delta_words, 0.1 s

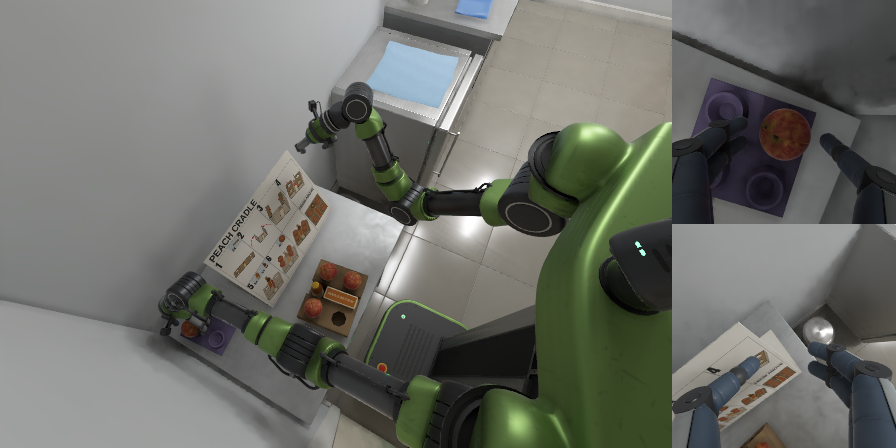R -98 738 620, -30 90 30, 86 12 50, 51, tips 0 -35 145, 12 34 146, -12 33 146. L -496 986 137, -5 95 -30, -99 0 17, 78, tips 0 48 145, 12 -47 146, -12 -47 147. Base. Camera 1036, -4 90 44, 100 4 0

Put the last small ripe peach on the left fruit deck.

R right 0 open 1t500500500i500500500m500500500 L left 1 down 9 near 3 tipaway 0 open 1t500500500i500500500m500500500 B500500500
